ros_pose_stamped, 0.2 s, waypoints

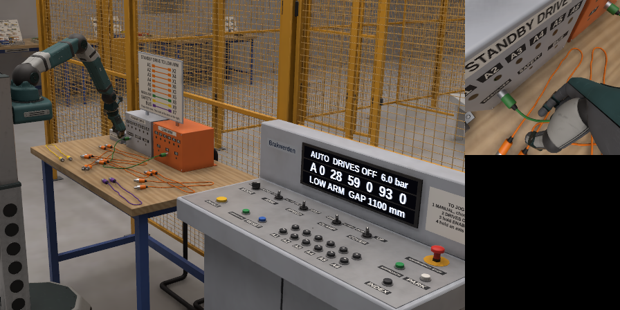R 619 258 955, 12 67 -73, 25 -73 -64, 19, tips 15 23 125, 15 70 125, 7 43 72. Base. Camera -905 -2778 1824, 58 76 -28, 80 -60 2
pose: {position: {x: 0.6187, y: 0.2582, z: 0.9552}, orientation: {x: -0.925, y: -0.095, z: -0.099, w: 0.354}}
gripper: {position: 0.0188}
thumb: {thumb_x: 0.0151, thumb_y: 0.0231, thumb_z: 0.1247}
index: {index_x: 0.0150, index_y: 0.0703, index_z: 0.1254}
middle: {middle_x: 0.0066, middle_y: 0.0435, middle_z: 0.0724}
base: {forward: 0.0000, left: 0.0000, turn_left: 0.000}

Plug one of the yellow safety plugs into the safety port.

pose: {position: {x: 0.5901, y: 0.2642, z: 0.9523}, orientation: {x: -0.906, y: -0.286, z: 0.020, w: 0.311}}
gripper: {position: 0.0174}
thumb: {thumb_x: 0.0150, thumb_y: 0.0241, thumb_z: 0.1245}
index: {index_x: 0.0149, index_y: 0.0698, index_z: 0.1254}
middle: {middle_x: 0.0065, middle_y: 0.0437, middle_z: 0.0730}
